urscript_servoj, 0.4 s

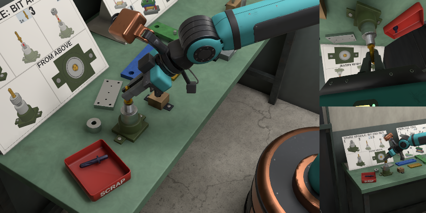R joints 21 -6 112 -8 27 11, 698 -260 132, 66 -33 -67, 44 90 0, 11. Camera 968 392 779, -34 -62 -70, -88 48 0
servoj([0.3659, -0.1085, 1.9467, -0.1456, 0.4749, 0.1959])
rq_move(231)

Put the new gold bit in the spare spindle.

servoj([0.3662, -0.1068, 1.9550, -0.1529, 0.4649, 0.2009])
rq_move(255)
